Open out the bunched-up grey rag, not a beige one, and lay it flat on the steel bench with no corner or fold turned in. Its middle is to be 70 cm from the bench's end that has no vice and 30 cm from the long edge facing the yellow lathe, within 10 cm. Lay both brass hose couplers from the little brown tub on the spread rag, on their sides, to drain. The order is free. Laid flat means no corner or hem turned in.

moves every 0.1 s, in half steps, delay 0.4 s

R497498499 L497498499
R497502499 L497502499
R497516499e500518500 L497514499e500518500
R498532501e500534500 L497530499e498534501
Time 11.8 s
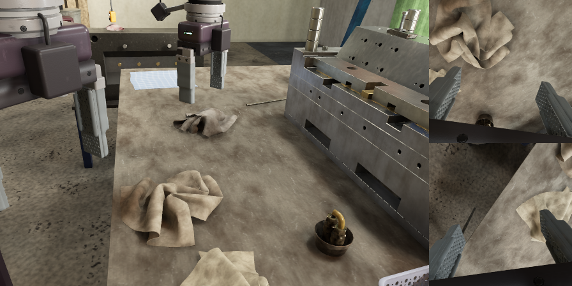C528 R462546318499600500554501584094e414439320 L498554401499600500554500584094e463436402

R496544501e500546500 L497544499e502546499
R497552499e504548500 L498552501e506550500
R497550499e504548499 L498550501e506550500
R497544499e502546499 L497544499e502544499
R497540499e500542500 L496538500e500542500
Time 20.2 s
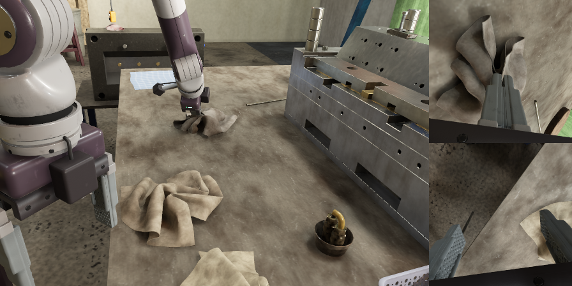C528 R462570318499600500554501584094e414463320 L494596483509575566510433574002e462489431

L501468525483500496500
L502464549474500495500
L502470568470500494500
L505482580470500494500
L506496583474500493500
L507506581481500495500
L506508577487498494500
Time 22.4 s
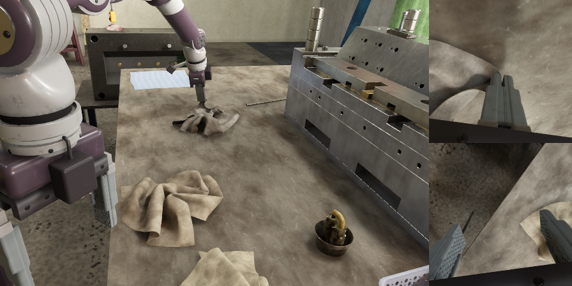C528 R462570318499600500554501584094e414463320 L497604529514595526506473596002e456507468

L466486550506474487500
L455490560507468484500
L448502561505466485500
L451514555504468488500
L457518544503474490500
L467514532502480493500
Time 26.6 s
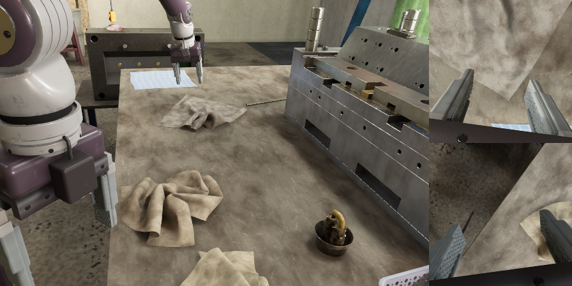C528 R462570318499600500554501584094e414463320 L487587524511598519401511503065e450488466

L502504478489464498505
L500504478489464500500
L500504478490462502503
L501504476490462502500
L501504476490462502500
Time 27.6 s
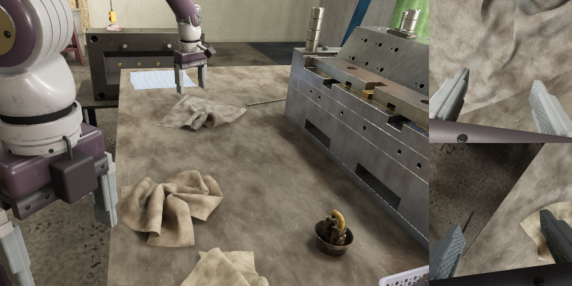C528 R462570318499600500554501584094e414463320 L488590512502600504423505436076e454490464

hold
hold
hold
L486520509500496500500
L476544520500492500500
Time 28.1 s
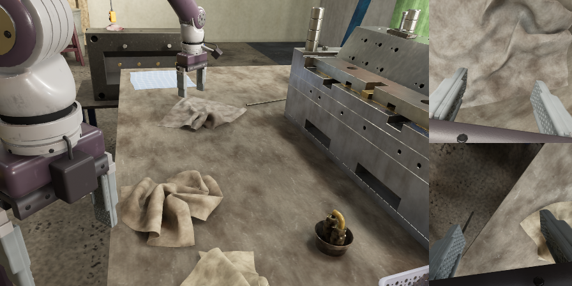C528 R462570318499600500554501584094e414463320 L489591508500600500438500422080e455491464

L471562524500492500500
L474566521502492499500
L481556512
L491538504
L496518501
hold
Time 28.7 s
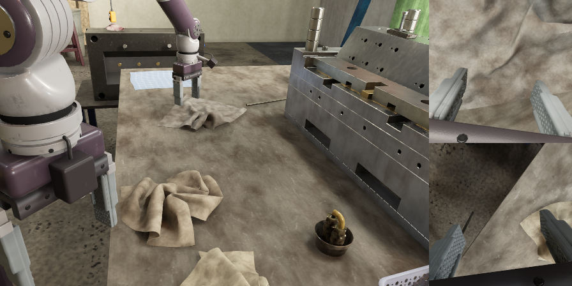C528 R462570318499600500554501584094e414463320 L483605513499600500443499418080e454501469

hold
hold
L499500498
L499502498499500498500
L497502499
L497502499
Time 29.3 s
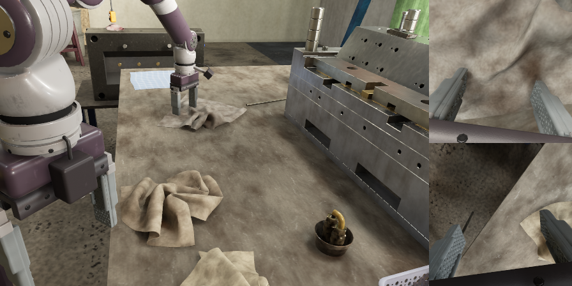C528 R462570318499600500554501584094e414463320 L483609514500600500443500418080e453505470

L497502497500506500500
L495502493500514500500
L493502488500522500500
L492502484500532500500
L489502483500538500500
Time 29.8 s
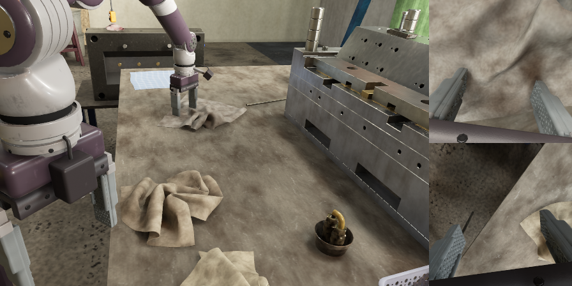C528 R462570318499600500554501584094e414463320 L482610514500600500442500419080e453506470

L489502483500538500500
L489502483500538500500
L488502481500538500500
L488502481500540500500
L489502483500540500500
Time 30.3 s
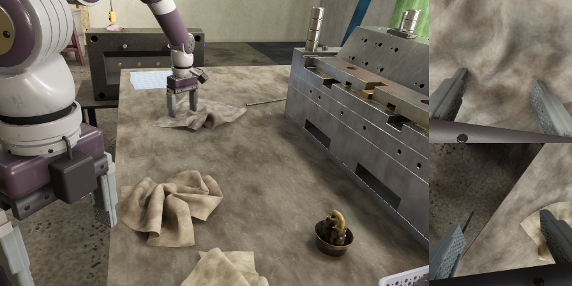C528 R462570318499600500554501584094e414463320 L480611510500600500419500442080e453503469

L489502483500538500500
L488502481500538500500
L488502481499540498500
L488502481497540499500
L489502483500540500500
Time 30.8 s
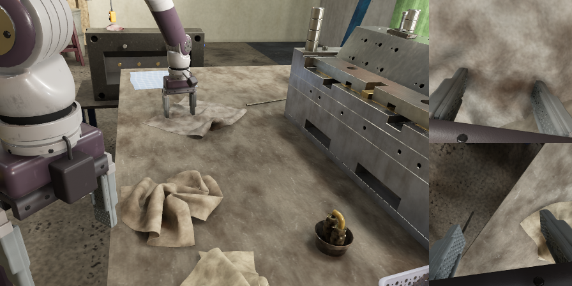C528 R462570318499600500554501584094e414463320 L478611506500600500403500474080e453499468

L489502483500538500500
L488502481500538500500
L488502481500538500500
L490502480500538500500
L491502482498540501500
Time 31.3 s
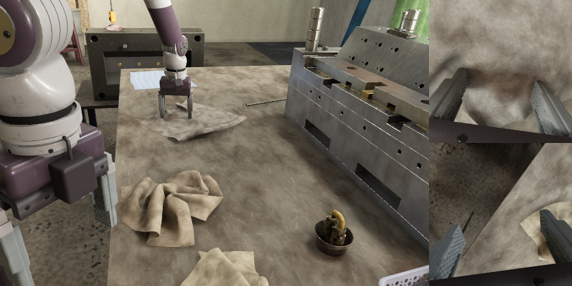C528 R462570318499600500554501584094e414463320 L475611502500600500401500510080e452496468

L489502483498540501500
L488502481500540500500
L488502481500538500500
L488502481498540501500
L488502481498540501500
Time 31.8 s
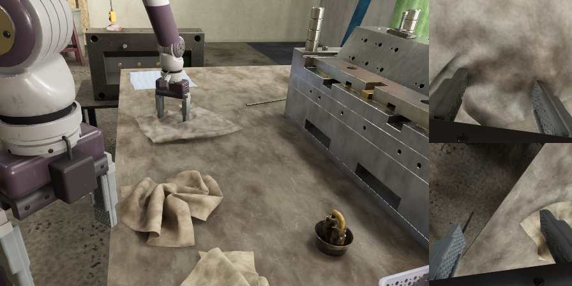C528 R462570318499600500554501584094e414463320 L473611497500600500411500545080e452494467

L487502482500538500500
L481502477500538500500
L470502473500538500500
L460502468500538500500
L448502464498538501500
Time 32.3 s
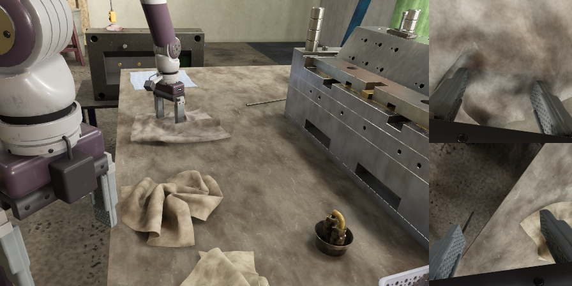C528 R462570318499600500554501584094e414463320 L470611493501600500432500574080e451491466

L441502463498534501500
L438502462501532502500
L438502462501530502500
L438502462498530501500
L444502466498526501500
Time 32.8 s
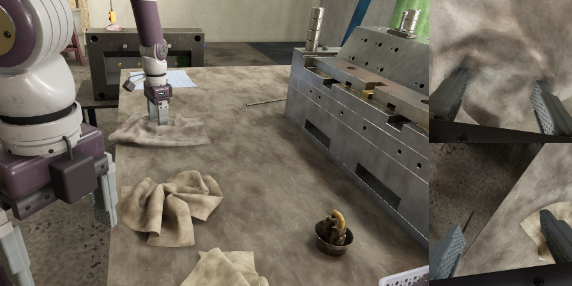C528 R462570318499600500554501584094e414463320 L460611486501600500458501591080e447487466

L458502473500518500500
L474502482500510500500
hold
L494502496500502500500
hold
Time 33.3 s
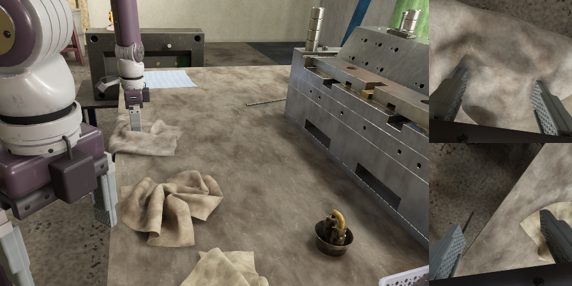C528 R462570318499600500554501584094e414463320 L445611477501600500482500598080e439484466

hold
hold
hold
hold
hold
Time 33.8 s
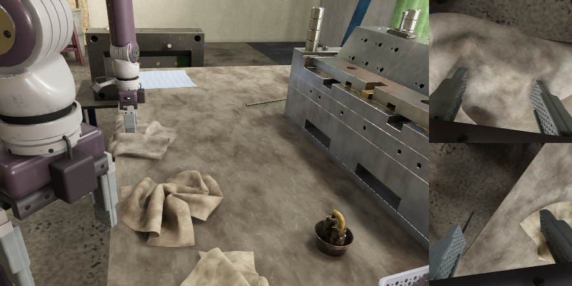C528 R462570318499600500554501584094e414463320 L445611477500600500484500599080e439484466

hold
hold
hold
hold
hold
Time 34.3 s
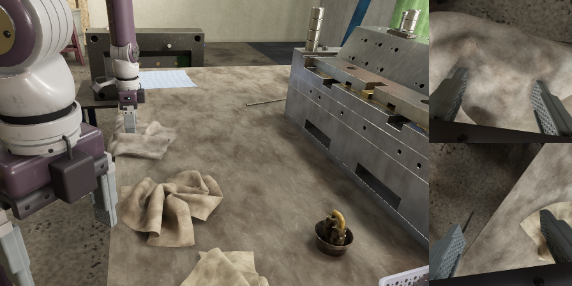C528 R462570318499600500554501584094e414463320 L444611477500600500484500599080e438484466

hold
hold
hold
hold
hold
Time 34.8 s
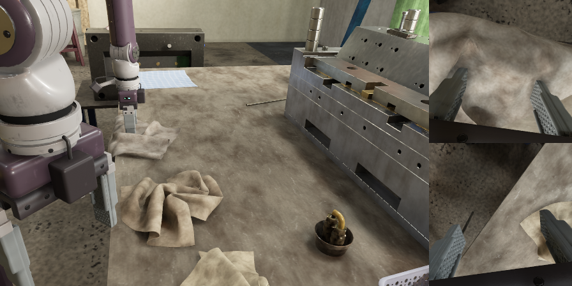C528 R462570318499600500554501584094e414463320 L444611477500600500484500599080e439484466

hold
hold
hold
hold
hold
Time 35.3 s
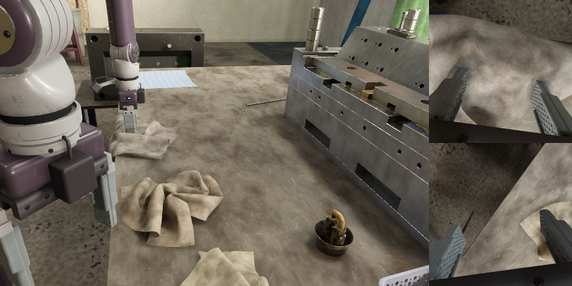C528 R462570318499600500554501584094e414463320 L444611477500600500484500599080e439484466

hold
L499502498500506500500
L499504498500514500500
L500504500500524500500
L502502499500532500500
L502502499500536500500
L503504501500538500500
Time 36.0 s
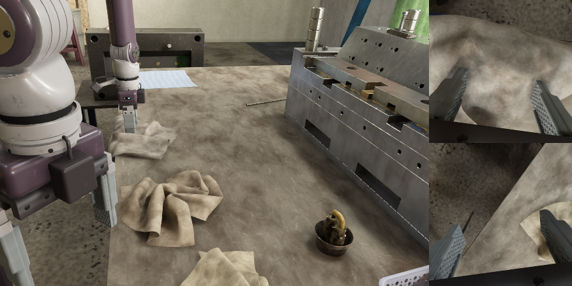C528 R462570318499600500554501584094e414463320 L445611477500600500489500599080e439484466

L503504501500538500500
L503502501500538500500
L503502501500538500500
L503502503500538500500
L501502502500538500500
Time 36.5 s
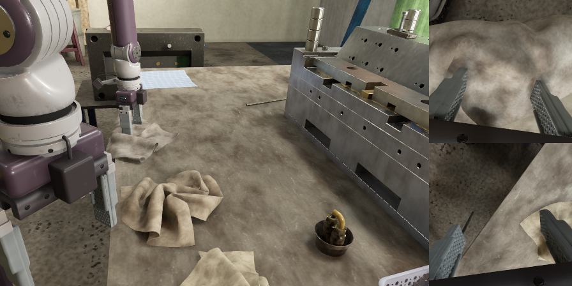C528 R462570318499600500554501584094e414463320 L445611477500600500521500598080e439484466

L501502502500536500500
L503502501500538500500
L503504503500538500500
L501502502500532500500
L500502500500522500500
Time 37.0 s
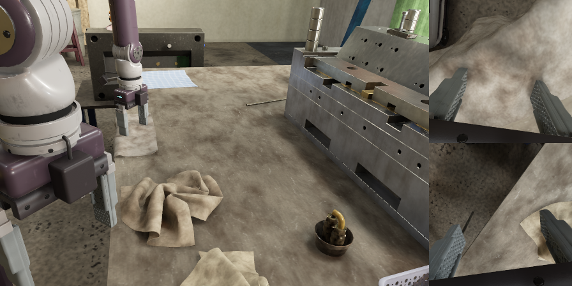C528 R462570318499600500554501584094e414463320 L446611478500600500553500585080e440484466

L500502500499514498500
hold
hold
hold
hold
